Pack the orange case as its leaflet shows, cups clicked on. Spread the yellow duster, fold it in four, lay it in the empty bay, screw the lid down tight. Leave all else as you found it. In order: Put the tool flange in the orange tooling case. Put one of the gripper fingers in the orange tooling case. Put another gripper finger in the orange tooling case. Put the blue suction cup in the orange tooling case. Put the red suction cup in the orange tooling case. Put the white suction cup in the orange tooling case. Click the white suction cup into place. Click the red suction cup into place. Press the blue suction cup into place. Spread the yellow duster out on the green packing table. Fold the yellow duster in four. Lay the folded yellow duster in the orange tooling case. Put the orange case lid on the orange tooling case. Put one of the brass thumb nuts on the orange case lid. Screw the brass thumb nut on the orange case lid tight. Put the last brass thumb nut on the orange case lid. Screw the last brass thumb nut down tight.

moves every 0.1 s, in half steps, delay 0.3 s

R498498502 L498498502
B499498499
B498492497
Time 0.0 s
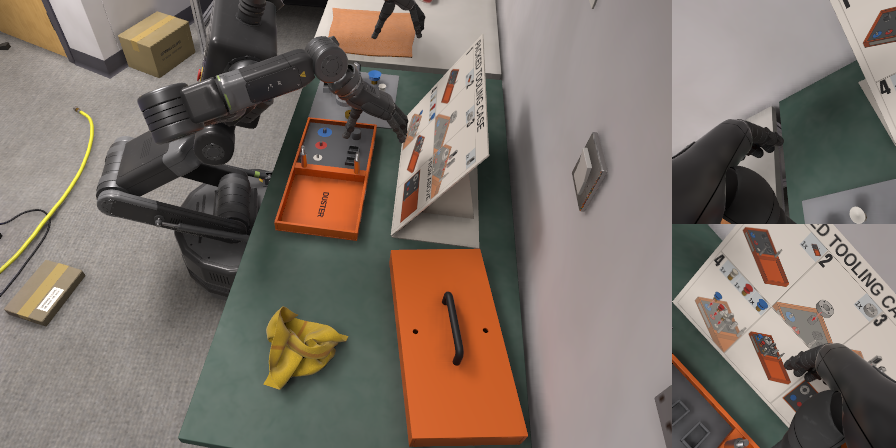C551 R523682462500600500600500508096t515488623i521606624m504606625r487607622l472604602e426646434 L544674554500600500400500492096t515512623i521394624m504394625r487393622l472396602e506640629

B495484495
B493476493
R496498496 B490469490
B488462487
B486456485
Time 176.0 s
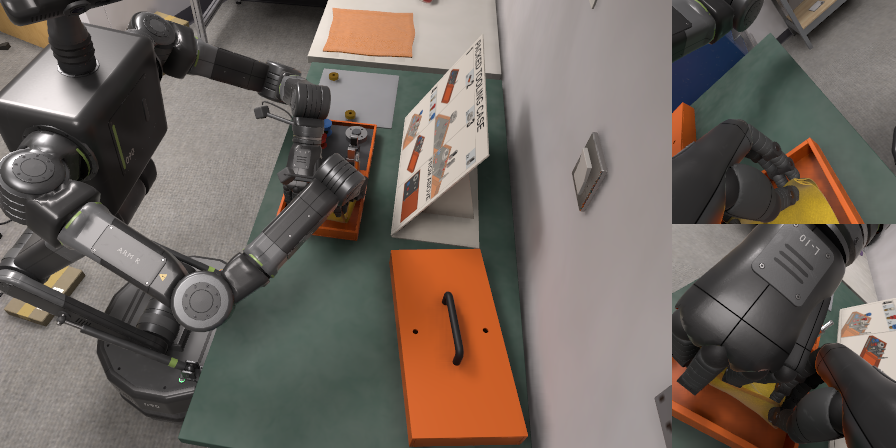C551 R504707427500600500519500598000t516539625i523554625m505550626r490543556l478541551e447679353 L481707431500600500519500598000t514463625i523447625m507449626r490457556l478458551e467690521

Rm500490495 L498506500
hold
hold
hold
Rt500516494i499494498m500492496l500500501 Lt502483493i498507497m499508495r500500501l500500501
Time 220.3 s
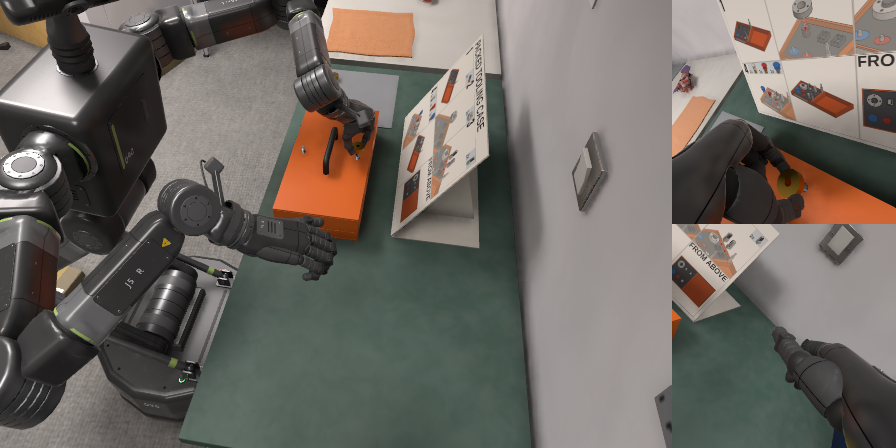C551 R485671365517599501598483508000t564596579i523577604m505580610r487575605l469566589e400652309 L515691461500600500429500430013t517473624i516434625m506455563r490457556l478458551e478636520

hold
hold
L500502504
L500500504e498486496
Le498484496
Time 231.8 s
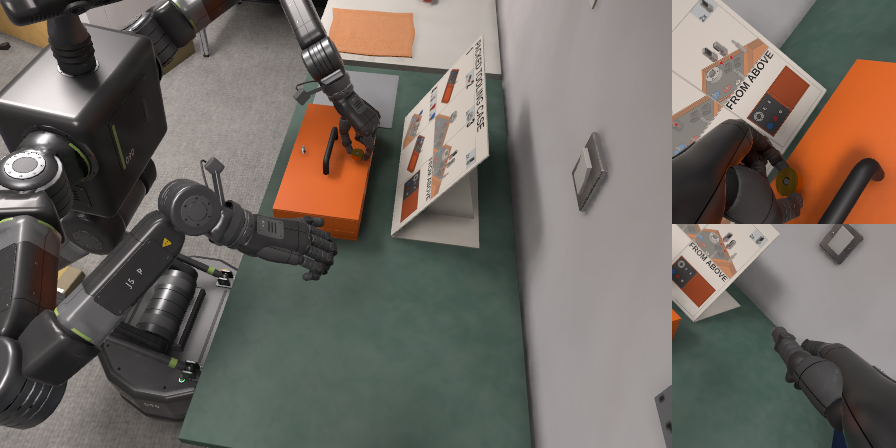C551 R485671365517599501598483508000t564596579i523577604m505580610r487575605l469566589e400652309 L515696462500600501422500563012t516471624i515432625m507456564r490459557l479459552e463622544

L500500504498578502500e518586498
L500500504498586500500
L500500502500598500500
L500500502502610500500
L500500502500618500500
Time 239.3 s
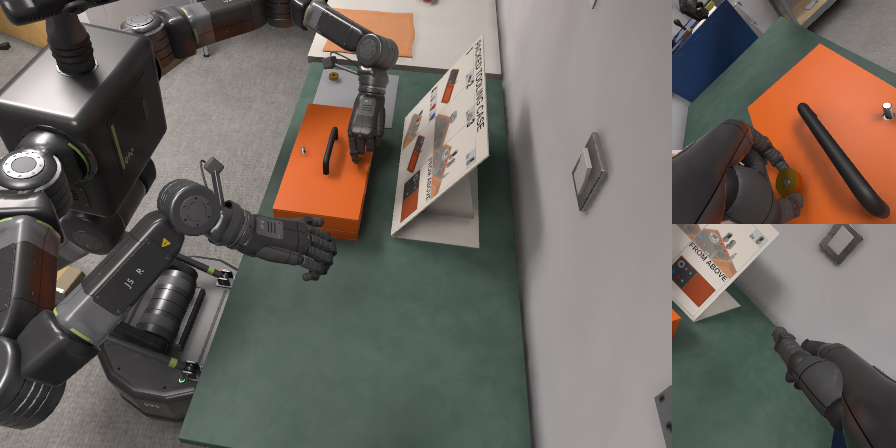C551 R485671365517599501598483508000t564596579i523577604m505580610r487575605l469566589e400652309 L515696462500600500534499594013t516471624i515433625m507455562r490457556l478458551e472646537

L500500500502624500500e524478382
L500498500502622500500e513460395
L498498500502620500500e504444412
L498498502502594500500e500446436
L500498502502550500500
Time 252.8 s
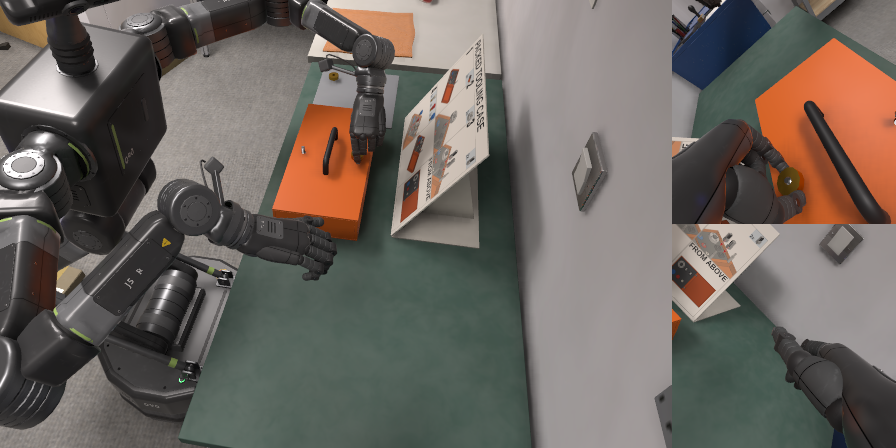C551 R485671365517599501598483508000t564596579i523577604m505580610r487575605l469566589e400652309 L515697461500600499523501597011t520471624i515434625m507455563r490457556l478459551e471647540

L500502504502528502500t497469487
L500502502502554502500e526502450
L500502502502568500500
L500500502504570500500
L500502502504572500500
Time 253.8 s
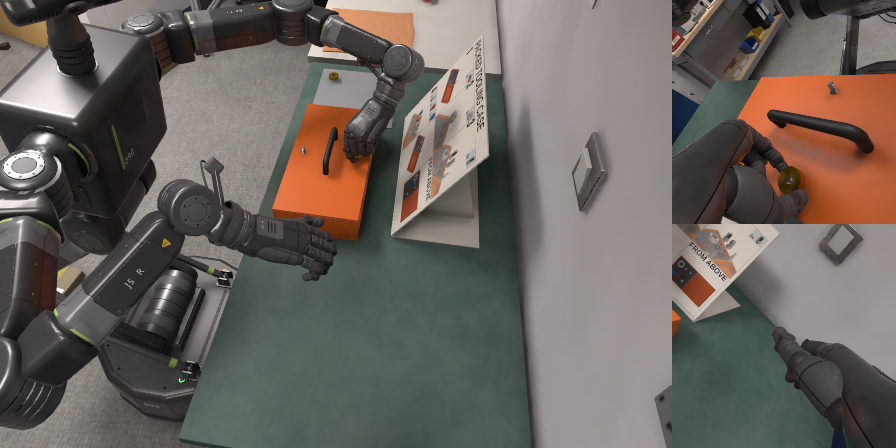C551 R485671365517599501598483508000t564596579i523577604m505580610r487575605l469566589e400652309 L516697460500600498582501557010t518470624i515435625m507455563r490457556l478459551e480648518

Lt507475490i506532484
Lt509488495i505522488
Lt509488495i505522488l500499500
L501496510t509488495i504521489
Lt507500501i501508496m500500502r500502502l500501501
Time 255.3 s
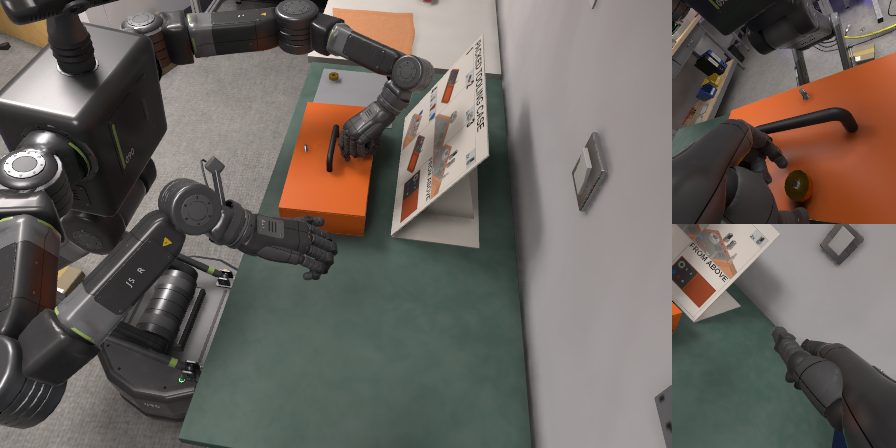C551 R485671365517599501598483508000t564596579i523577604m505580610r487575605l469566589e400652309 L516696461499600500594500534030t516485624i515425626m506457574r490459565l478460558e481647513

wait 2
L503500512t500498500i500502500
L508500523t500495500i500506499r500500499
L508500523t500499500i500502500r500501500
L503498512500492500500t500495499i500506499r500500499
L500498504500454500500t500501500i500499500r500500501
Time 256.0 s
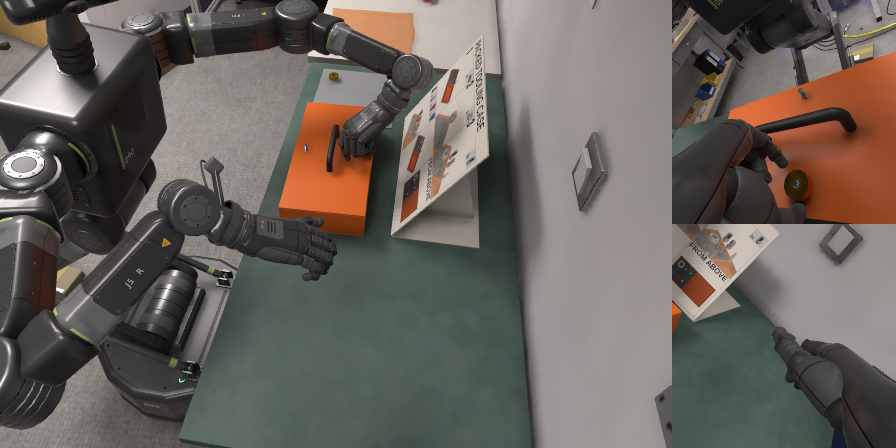C551 R485671365517599501598483508000t564596579i523577604m505580610r487575605l469566589e400652309 L517697463500600500594500534024t515480624i515426625m506456574r490459566l478460559e481647513

L498498504500410500500e476502586
L497498506500384500500
L497498508498378500500e451494618
R498498502 L496498504498378500500r500500499e444488612
L496498502498386500500
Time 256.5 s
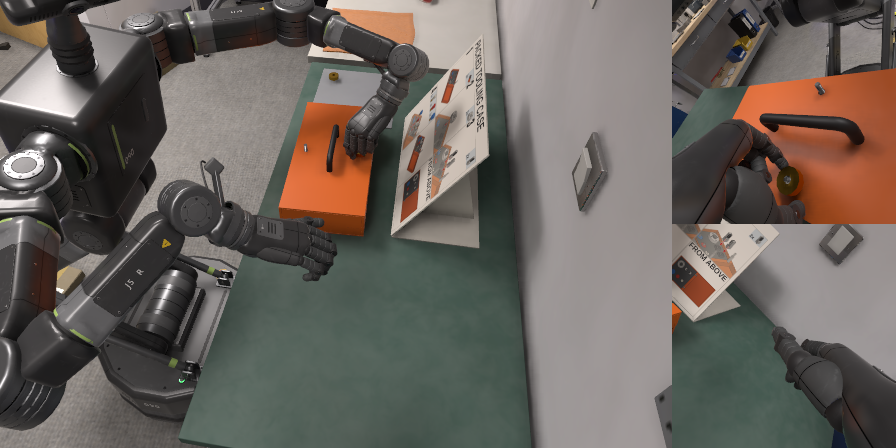C551 R485671365517599502598483508000t564596579i523577604m505580610r487575605l469566589e400652309 L517697464500600501574499568022t515479624i515428625m506456574r490460567l478460559e479647522

L496498500496424500500
Li499499500
L498498500498492498500
Lt500498500i500502500
L498496502500500500500t500492500i500508500
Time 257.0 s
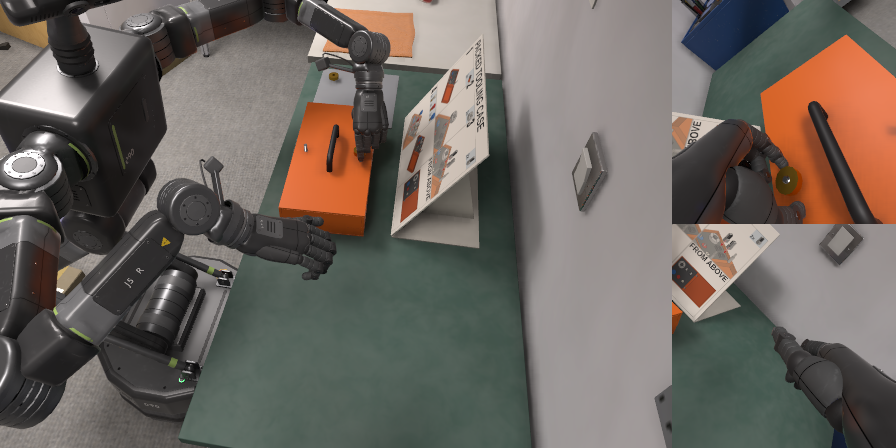C551 R485671365517599501598483508000t564596579i523577604m505580610r487575605l469566589e400652309 L517697465500600500497500600023t515480624i515427625m506456574r490460566l478460559e467645546

Lt500495500i500506500
Lt501488498i502512498m500500499r500500499l500500499
Lt502478493i504523492m500500497r500500497l500500497
Lt503470488i505532487m500500497l501500497
L498498502t503473489m500500497r500500497
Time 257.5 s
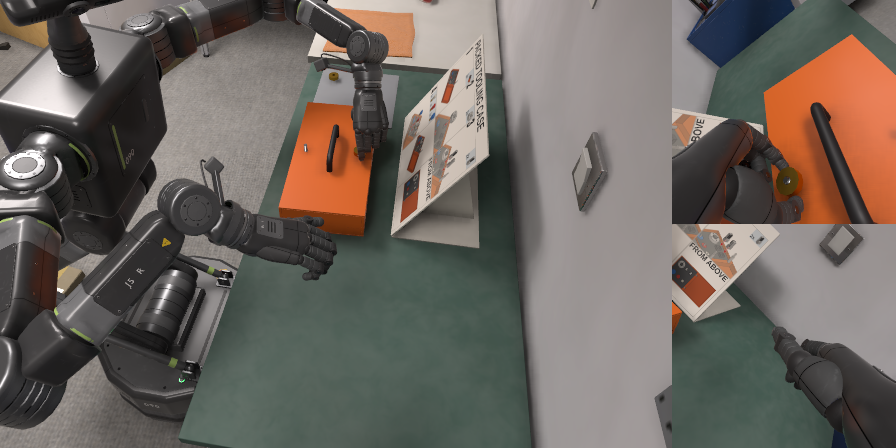C551 R485671365517599501598483508000t564596579i523577604m505580610r487575605l469566589e400652309 L517697465500600500497500600016t515474624i515430626m506456574r490460566l478460559e467645546

Lt504471488i504533486m500500497r500500497l501499498
Lm500500497l500500498
Lm500500497r500500497l500500498
Lt505471488m500500497l500500498
Lm500500497r500499497l500499498
hold
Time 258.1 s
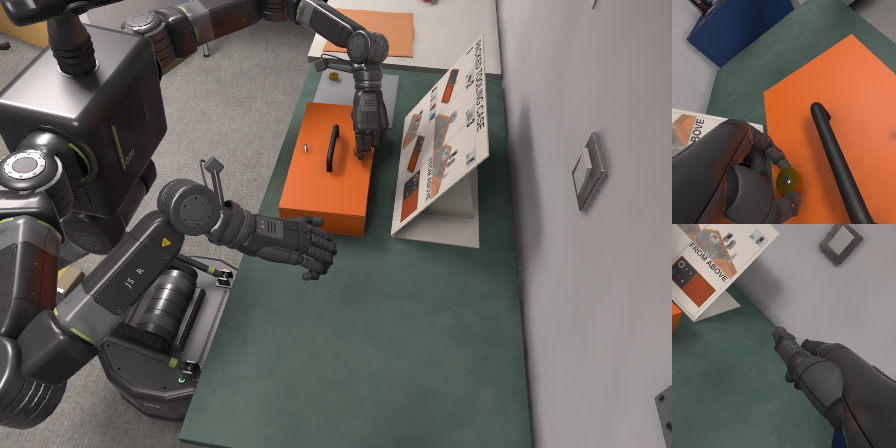C551 R485671365517599501598483508000t564596579i523577604m505580610r487575605l469566589e400652309 L517697465500600500497500600010t514470623i517432625m506456569r490460561l479460555e467645546

Lm500500497r500499498l500499498
hold
hold
L498498502500516500500t506471488m500499499r499499499
L500500502500530500500
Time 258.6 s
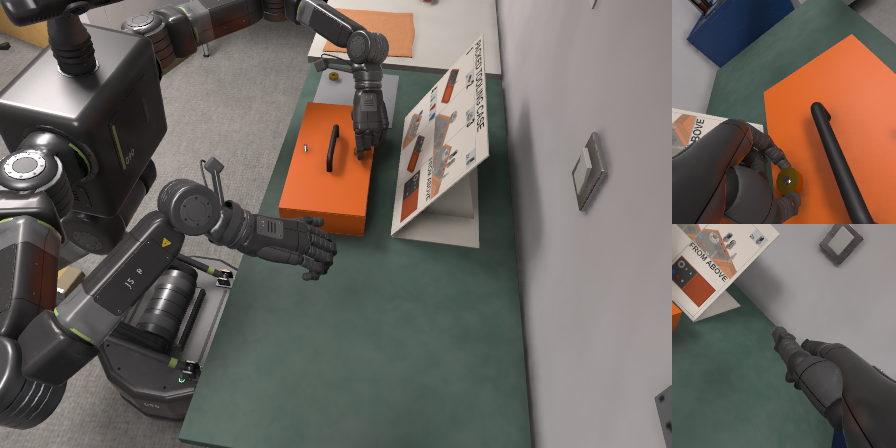C551 R485671365517599501598483508000t564596579i523577604m505580610r487575605l469566589e400652309 L517697465500600500497500600010t515470623i518432625m506456564r490459557l478459552e467645546

L500500502500540500500
L498500502500540500500e519502470
L498500502500540500500
L498500502502540500500
L498502502502540500500
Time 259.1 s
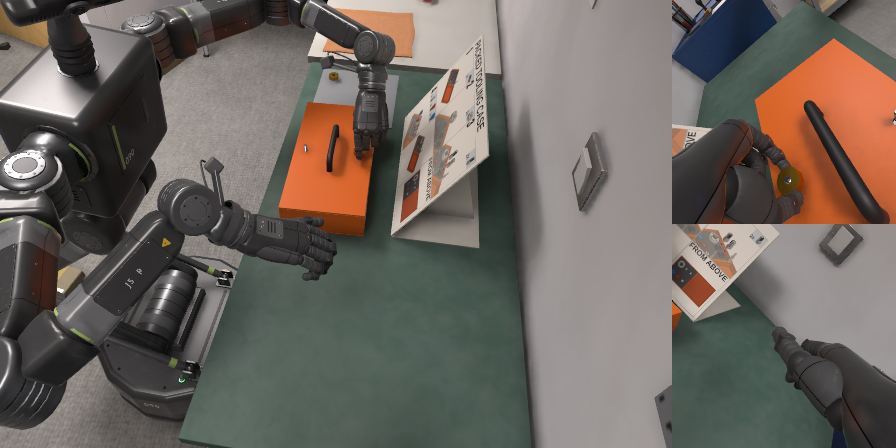C551 R485671365517599501598483508000t564596579i523577604m505580610r487575605l469566589e400652309 L517697465500600499517501599011t519469623i517433625m506455562r490458556l478459551e470646541

L498502502500540500500t498472488r500499499
L498500502500542500500
L498500502500540500500
L498500502500526500500t495473488
Lt493473488
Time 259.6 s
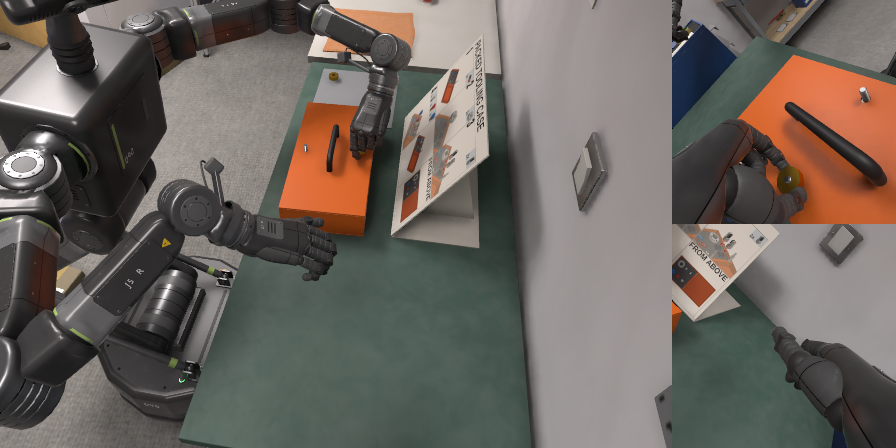C551 R485671365517599501598483508000t564596579i523577604m505580610r487575605l469566589e400652309 L517697464500600500546500589009t523468623i516433625m506455562r490458556l478459551e474647534

hold
Lt491473489
hold
L498500504502508500500
L500500502502520500500
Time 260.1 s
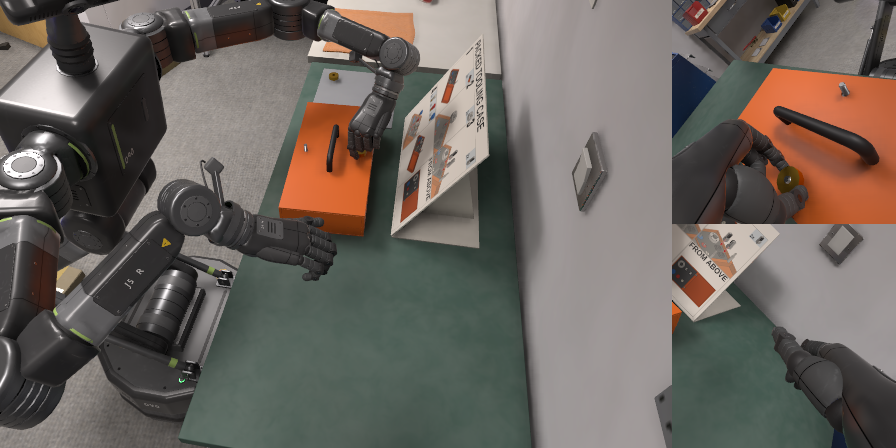C551 R485671365517599501598483508000t564596579i523577604m505580610r487575605l469566589e400651309 L517697464500600499561501579009t524468623i516433625m506455562r490457556l478459551e476648530

L500500500500532498500t490473488e515494465
L500500500500536498500
L500500500500530500500
hold
Lt488473488
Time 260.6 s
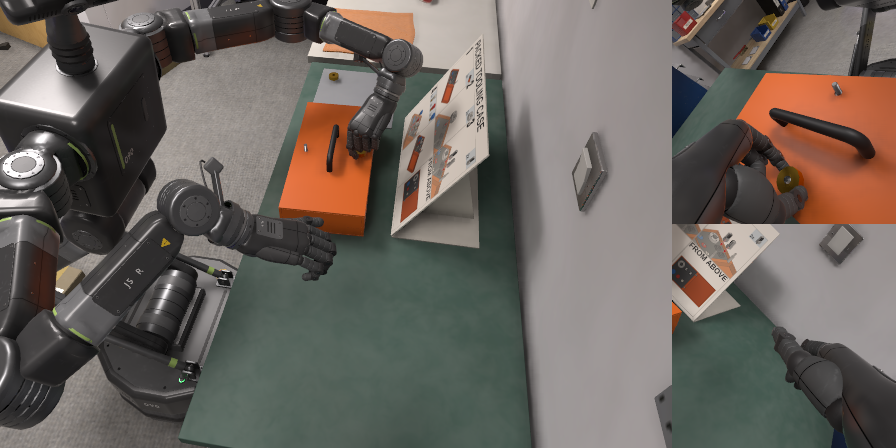C551 R485671365517599501598483508000t564596579i523577604m505580610r487575605l469566589e400652309 L517697464500600500571500570009t524468623i515433625m506455562r490457556l478459551e478647525

hold
Lt487473488i506533486
Lt494480492i504526490
Lt496493498i502509498
L500498502t500501500i501499500
L500496502t499501500i500498500
Lt498502500i500498500
L498494502t499502500i501499500
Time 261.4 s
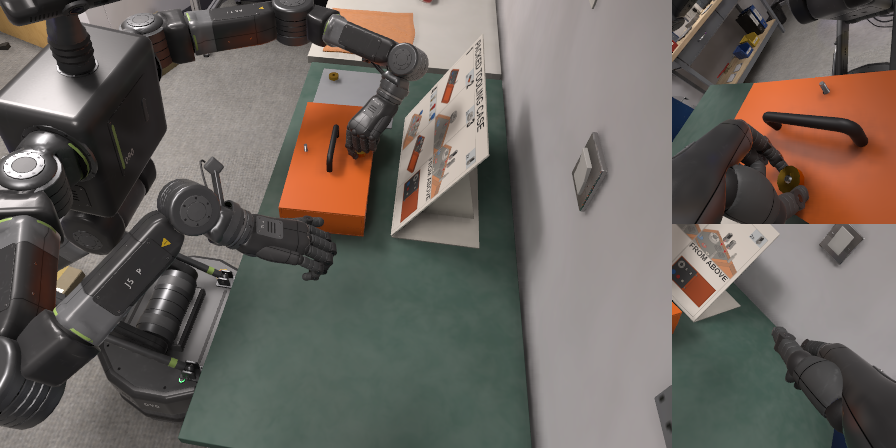C551 R485671365517599501598483508000t564596579i523577604m505580610r487575605l469566589e400652309 L517697464499600500578501563010t525469623i515433625m506455562r490457556l478459551e479647522

Lt498508500i501495500m500500502r500501501l500501501
L498496502t494510501i500493500m500501506r500503503l501502503
Lt493509501m500502507r500502506l501502505
Lt494505501i500499500m500501507
Lt496502500m500500506r500500503
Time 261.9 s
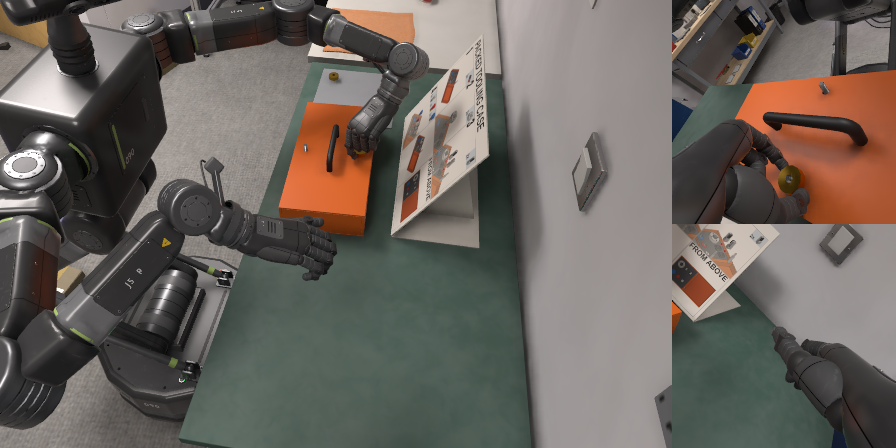C551 R485671365517599501598483508000t564596579i523577604m505580610r487575605l469566589e400652309 L518696464500600500578500562019t524475623i515427625m506455564r490458556l478459552e479647522

Lr500500502l500500502
Lr500500502
Lr500500502l500500502
L496498502500502498500r500500503l500500502
L495500506500504498500t500493500i501507500r500500502
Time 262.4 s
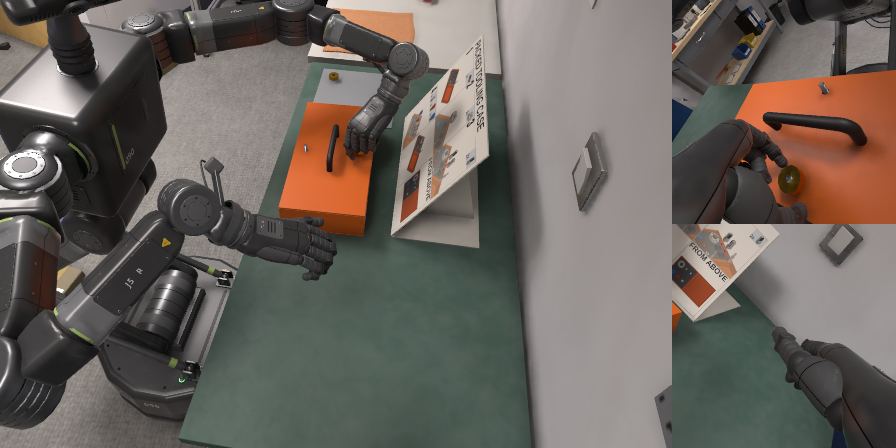C551 R485671365517599501598483508000t564596579i523577604m505580610r487575605l469566589e400652309 L518696464500600500578500562026t516481624i515424625m506457574r490460563l478461557e479647522

L495498506500506500500t499499500i500501500r500500502
L496498504500508500500t500495500i500505500l501500500
L498498502500486500500t499502500i499499500l501500501
L498500502500442500500e481498555
L498500504500408500500
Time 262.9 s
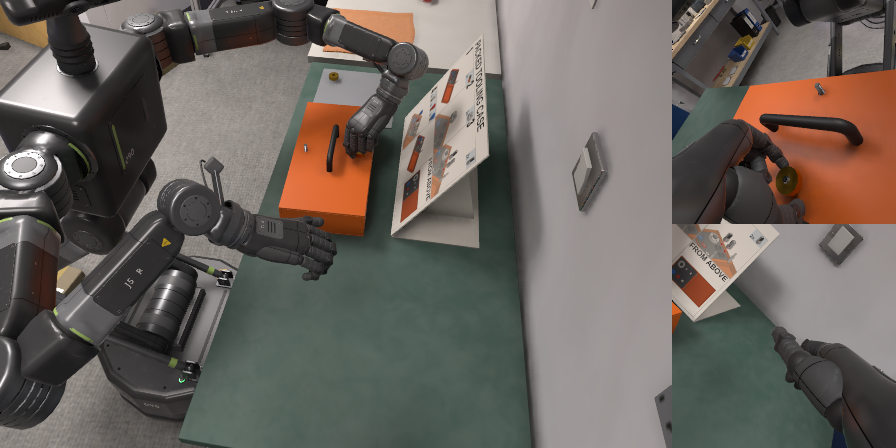C551 R485671365517599501598483508000t564596579i523577604m505580610r487575605l469566589e400652309 L517696465500600500580500559021t515478624i516427625m506457574r490460566l478461559e479647522

L495498506500394500500
L496498504498392500500e450488592
L498498502498392500500
L498498502498396498500e454468564
L496498500498406498500
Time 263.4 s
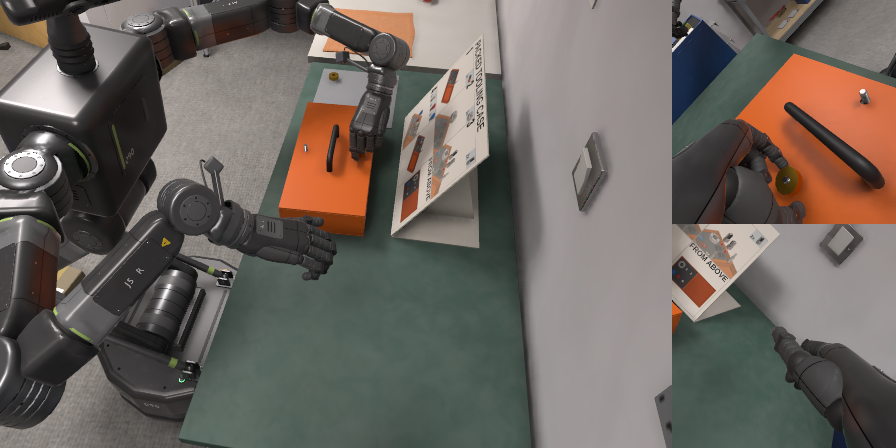C551 R485671365517599501598483508000t564596579i523577604m505580610r487575605l469566589e400652309 L517697465500600501524499597023t515480624i515427625m506457574r490460566l479461560e470646540

L494498499498418498500t500499501i500501501e473460528
L496498500498444500500t500493500i500507500
L498498500498472500500t500492500i500508500
L500498500500490500500t501491498i501509498r500500499l500500499
L498498502500496500500t502483495i503518494m500500497r500500497l500500497
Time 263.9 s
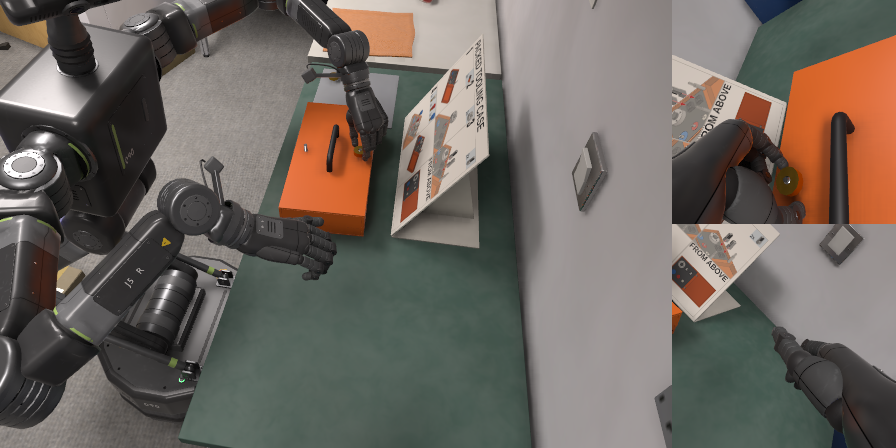C551 R485671365517599501598483508000t564596579i523577604m505580610r487575605l469566589e400652309 L516697465500600500452500588020t515478624i515429626m506457574r490460566l479461560e462638550

L498498502500496500500t503473490i505529489
Lt503471488i504531487m500500497r500500497l501500497
L496498502500514500500t503471488i500531486m500500497r500500497l501499497
L496498502500536500500t504471488m500500497r500500497
L500498502500548500500m500500497r500500497l500500498
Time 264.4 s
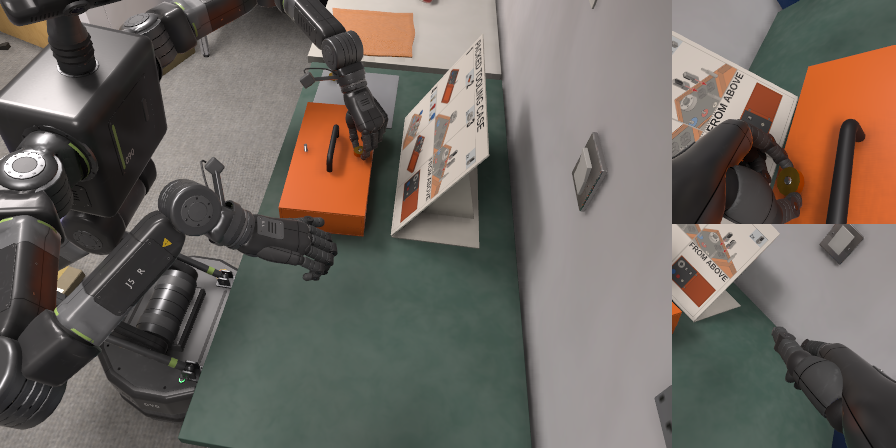C551 R485671365517599501598483508000t564596579i523577604m505580610r487575605l469566589e400652309 L517697465500600500446500584010t516470623i525435625m506457571r490460564l479461557e462637551

L504500504500552500500t506471488m500500497r500499497l500500498
L504500504500552500500
L502500504500550500500m500500497r500499497l500499498e520514476
L500500504500536500500
Lt497471488m500499498r500499498
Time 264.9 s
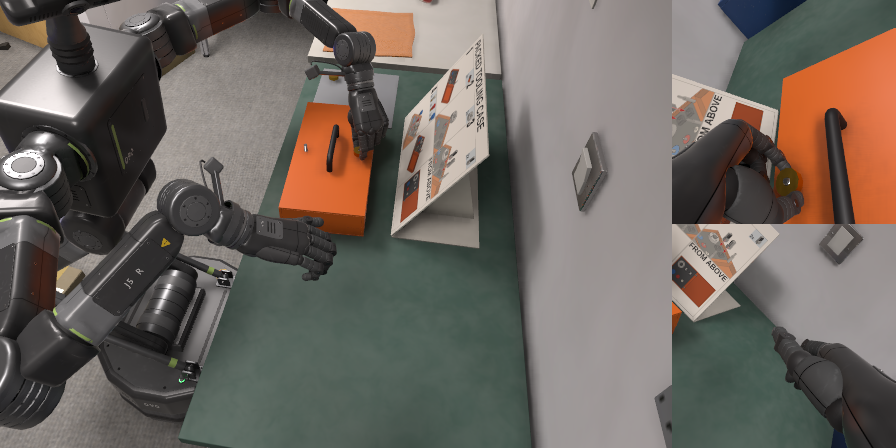C551 R485671365517599501598483508000t564596579i523577604m505580610r487575605l469566589e400652309 L517697465500600500480500598010t520470623i517434625m506456566r490459559l479460553e465642548

L498500504
Lt495472488m500499499r500499499l500499499
hold
L500500504500508500500
L500500504500518500500t494472488r499499499
L500500504500528500500
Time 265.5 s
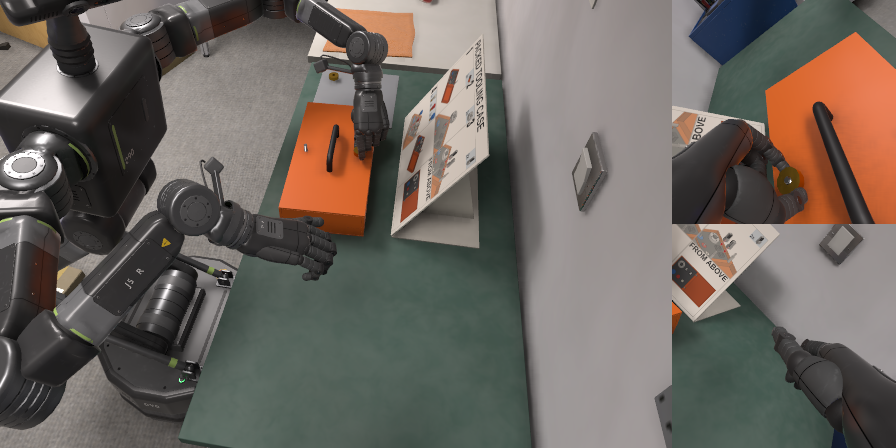C551 R485671365517599501598483508000t564596579i523577604m505580610r487575605l469566589e400652309 L517697465500600500495500600010t523469623i516434625m506455563r490458556l478459551e467643546

L500500504500532500500t492472488
L500500502500528500500
L500500504500518500500
Lt489473488i506532486
Lt487473488
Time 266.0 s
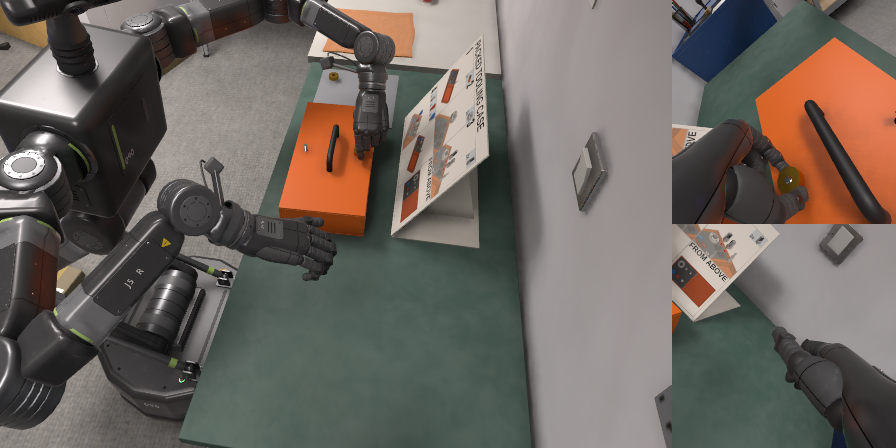C551 R485671365517599501598483508000t564596579i523577604m505580610r487575605l469566589e400652309 L517697465500600499514500599009t525469623i515434625m506455563r490457556l478458551e469645542

hold
Lt491478492i505527490
Lt495492498i502511498
L500498504t500501500i500499500
L498496504
L498496502t499502500i500499500
Lt499503500i500499500
Lt498507500i500497499m500500501r500500501l500500501
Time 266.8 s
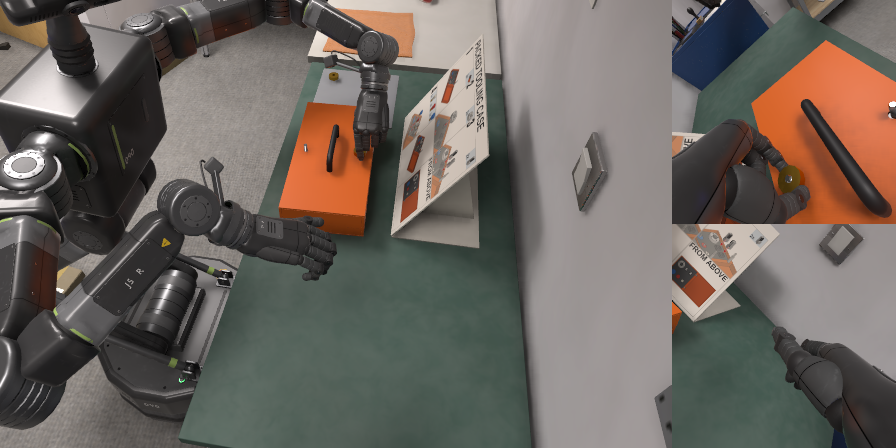C551 R485671365517599501598483508000t564596579i523577604m505580610r487575605l469566589e400652309 L518697465500600500517500599012t526470623i514430625m506455563r490457556l478458551e469645542

Lt495510501i501493500m500501505r500501504l500501504
Lt493509501i501493500m500502507r501503505l500501503
Lt493505501i501497500m500501507r500502506l501502505
Lt495502501i500501500m500500506r500501503l500500503
Lt497501500r500500502l500500503
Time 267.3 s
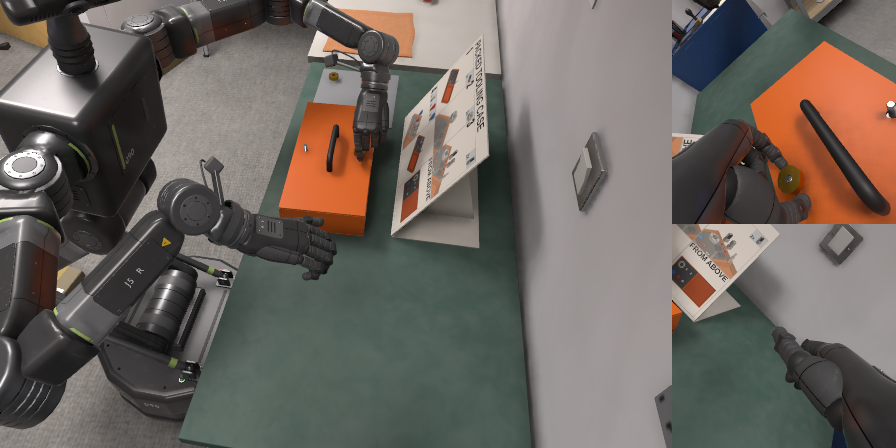C551 R485671365517599501598483508000t564596579i523577604m505580610r487575605l469566589e400652309 L517697465500600500517500598022t522478623i515425625m506456566r490458558l478459553e469645542

Lr500500502l500500502
Lt499500500m500500501
Lr500500502
Lr500500502l501500501
hold
L498494502
L498484502l500501501
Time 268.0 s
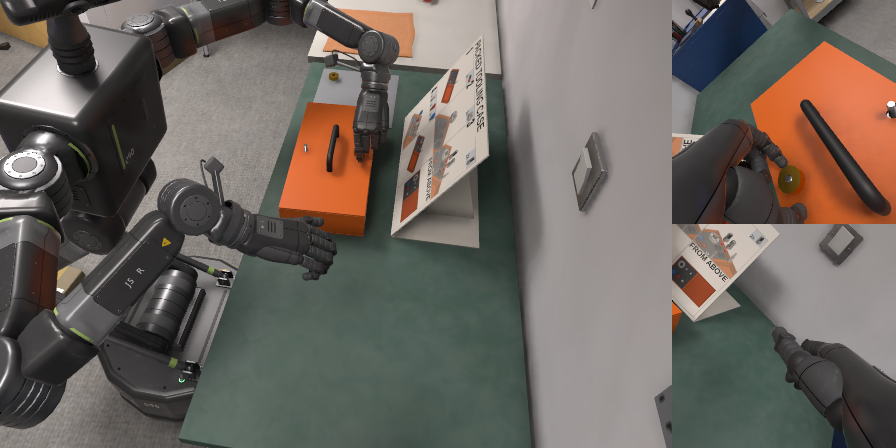C551 R485671365517599501598483508000t564596579i523577604m505580610r487575605l469566589e400652309 L517697465500600500517500598026t516482624i515424625m506457574r490460565l478460559e470645542

L498470502
L498450502e498472500
L497432506500496500500t499502500i500498500
L496434526502480500500
L489450551500460500500
L487472579500442500500t500501500
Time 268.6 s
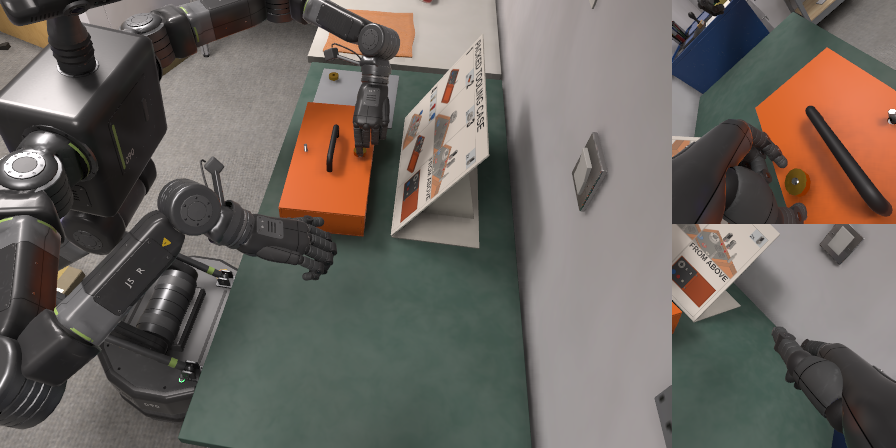C551 R485671365517599501598483508000t564596579i523577604m505580610r487575605l469566589e400652309 L517691465500600500517500598026t516481624i515424625m506457574r490460566l478461560e469643542

L484486595500430500500
L483496601500424500500e410496584
L483498601500422500500
L483498599500424500500
L483500601500424502500
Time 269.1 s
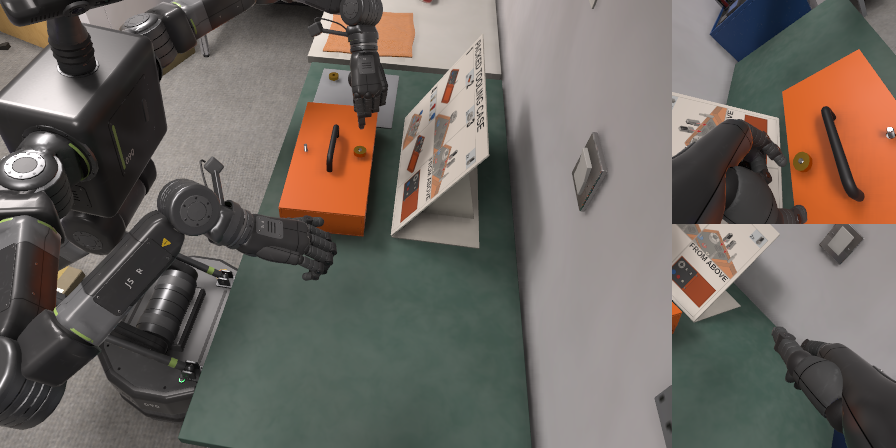C551 R485671365517599501598483508000t564596579i523577604m505580610r487575605l469566589e400652309 L515681481500600500474500597029t515483624i515423625m506457574r490460566l478461560e453638560

L483498601500422500500
L483498601500422500500
L481498599500424500500
L483496601500422500500
L483496599500422500500
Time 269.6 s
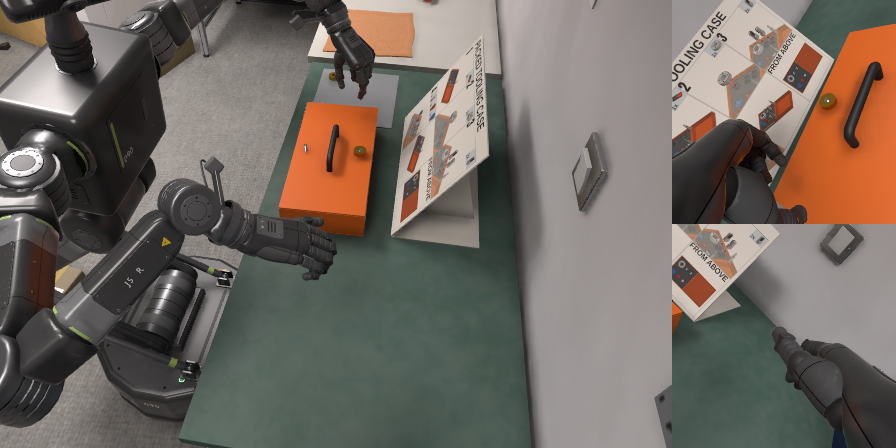C551 R485671365517599501598483508000t564596579i523577604m505580610r487575605l469566589e399651309 L511681507500600500420500560029t515483624i515423625m506457574r490460566l478461560e432642573

L483498599502424500500
L483500599502424502500
L485500599502424502500e473516506
L485504597500430502500e478516504
L486514591500440500500e478514504
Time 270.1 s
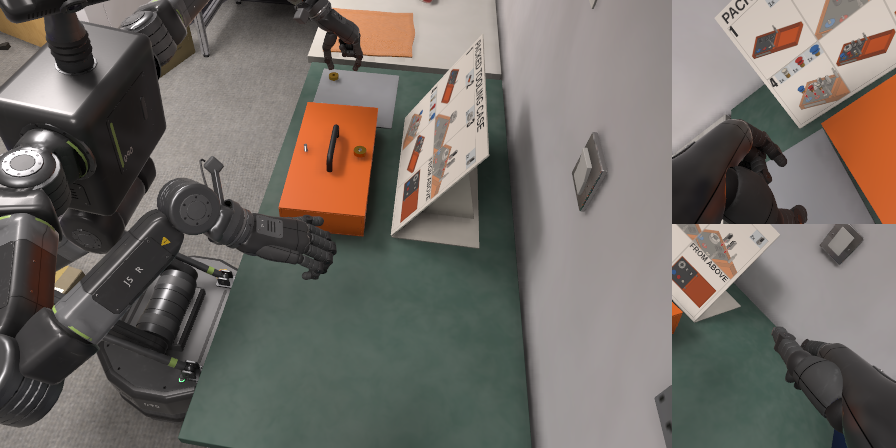C551 R485671366517599501598483508000t564596579i523577604m505580610r487575605l469566589e399651309 L507681532501600500400501498029t515483624i515423625m506457574r490460566l478461560e418646578

L487532581502462500500e469512505
L488554569502482502500e466516503
Re502502502 L488566563e461520505
L491568561
L491556551
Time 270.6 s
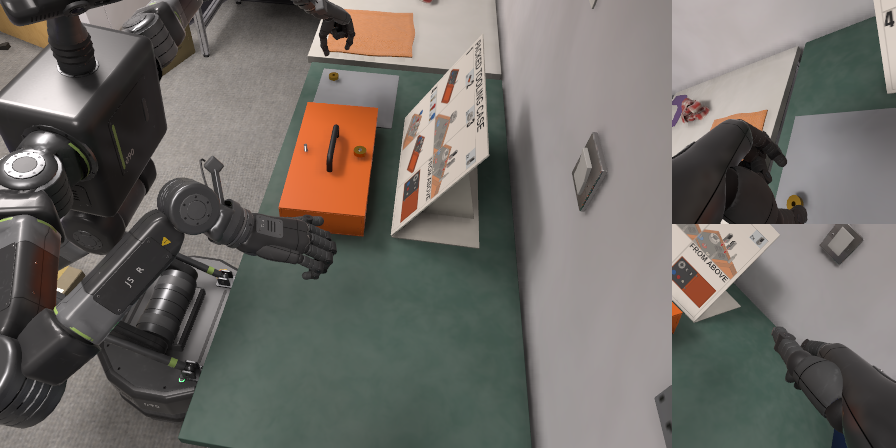C551 R485671366517599501598483508000t564596579i523577604m505580610r487575605l469566589e400652309 L504684553501600499412500453029t515483624i515423625m506457574r490460566l478461560e413650579

L493544538
L496522520
hold
hold
hold
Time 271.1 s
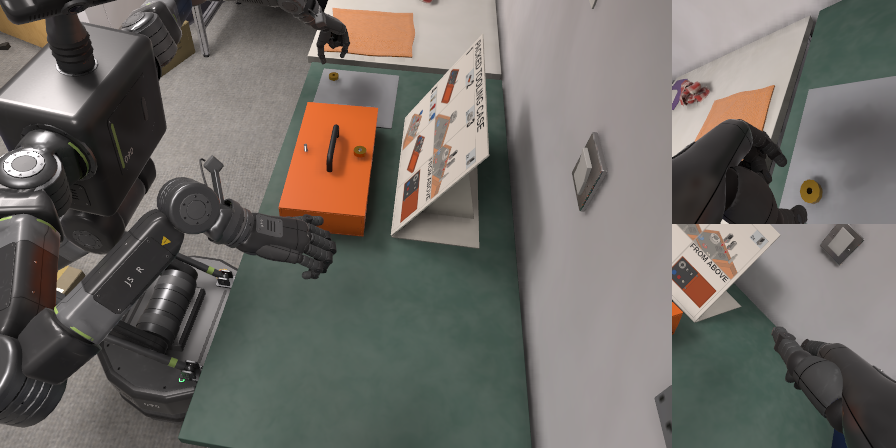C551 R485671366517599501598483508000t564596579i523577604m505580610r487575605l469566589e400652309 L502699567500600500413499451029t515483624i515423625m506457574r490460566l478461560e405653579

hold
hold
L500498496
hold
L500498496
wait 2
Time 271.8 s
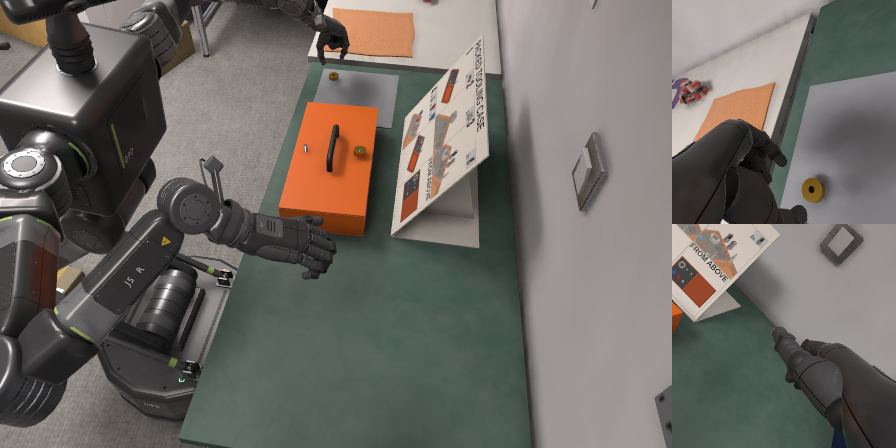C551 R485671366517599501598483508000t564596579i523577604m505580610r487575605l469566589e400652309 L502700567500600500413500451029t515483624i515423625m506457574r490460566l478461560e405653579

L500508498
L500520496
L500532496
L500540498
L500542498
L498540498
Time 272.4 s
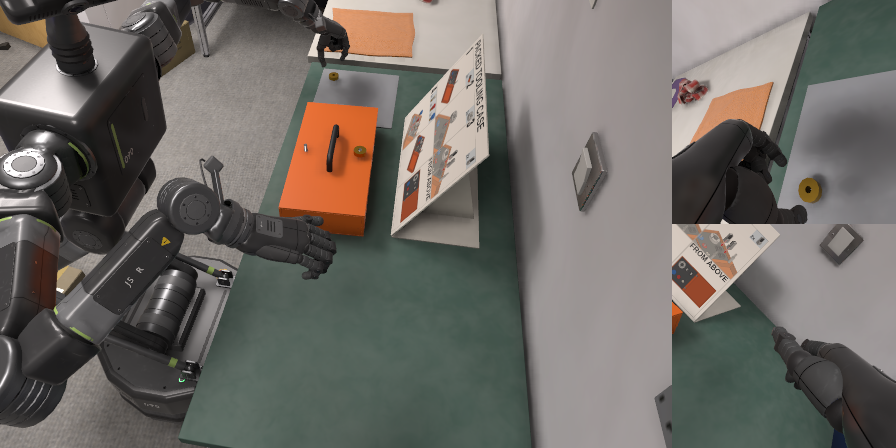C551 R485671366517599501598483508000t564596579i523577604m505580610r487575605l469566589e400652309 L502703567500600500413500451029t515483624i515423625m506457574r490460566l478461560e405653579

L498532498
L498522500
L500510498
L500502498
hold
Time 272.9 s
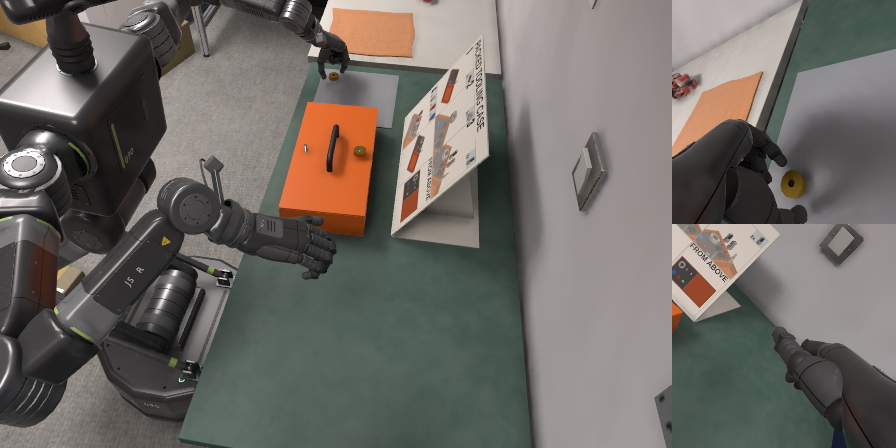C551 R485671366517599501598483508000t564596579i523577604m505580610r487575605l469566589e400652309 L502712567500600500413500451029t515483624i515423625m506457574r490460566l478461560e406652579

hold
Lt500497500i500502500
Lt500491500i500508500
Lt500488500i500511500
Lt500489500i500511500
Lt500499500i500501500
